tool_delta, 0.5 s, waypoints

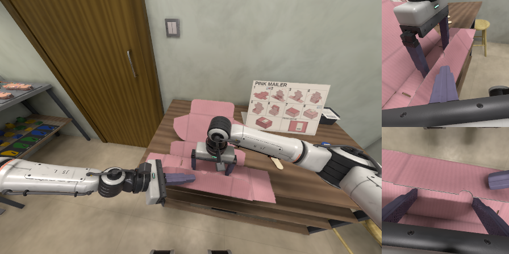R 84 514 272, 0 100 2, -99 0 16, 128. L 2 472 221, 84 48 26, 30 -1 -95, 0. Base. Head 0 43. Camera 1208, 0 68 73, 100 0 0

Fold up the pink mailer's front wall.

R508497517499502500501 L496483511502501500500 B500500500
